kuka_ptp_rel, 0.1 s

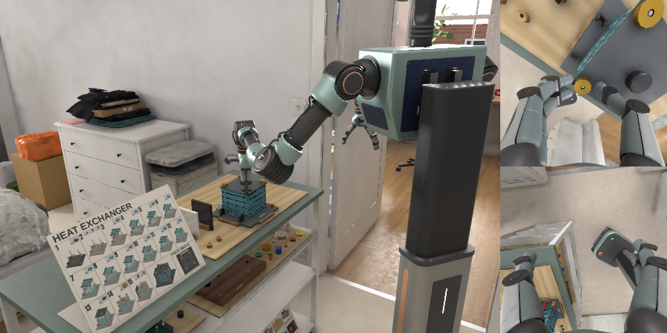R joints 36 -9 77 -9 -113 148, 583 -168 227, -1 0 -100, -83 -56 1, 126, tips 0 -80 143, 12 78 144, -12 79 144. L joints 5 38 98 38 -101 167, 441 429 159, 0 0 -100, 95 -30 0, 31, tips 0 25 146, 12 -24 147, -12 -24 147. Torso joints 917. Base. Camera -940 847 759, 90 -28 -33, -31 -95 -3

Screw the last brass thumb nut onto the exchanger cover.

L: GRIP(25.7)
L: SET_thumb({thumb_x 0.0, thumb_y -4.3, thumb_z 0.0})
L: SET_index({index_x 0.0, index_y 4.1, index_z 0.1})
L: SET_middle({middle_x 0.0, middle_y 3.3, middle_z 0.0})
